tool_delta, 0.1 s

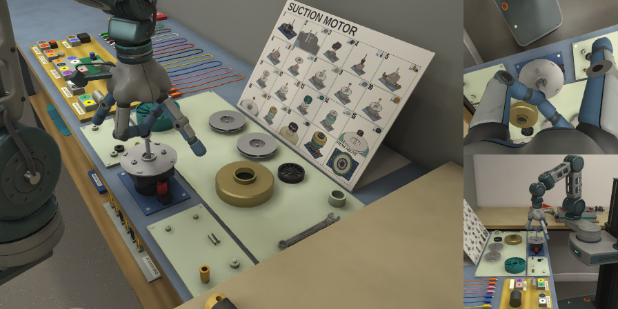R -157 430 656, 1 100 -1, 45 0 89, 0, tips 0 -7 127, 116 0 145, 0 6 124, -116 0 145. Base. Camera 1349, 1 58 81, 100 -1 0

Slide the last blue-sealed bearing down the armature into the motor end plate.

R500500500t500500498i493500505m500501500r507500505 B500500500
